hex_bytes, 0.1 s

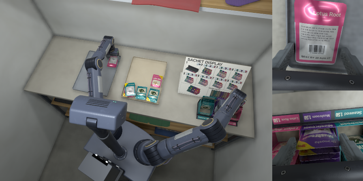R 515 1183 425, -1 100 -4, -97 0 22, 80. L -263 1282 961, 0 100 0, -98 0 20, 86. Base. Camera 1305, -5 89 45, 100 5 0

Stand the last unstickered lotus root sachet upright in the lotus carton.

7FF8028198008008004BB7FF7FF815800800800379800800800
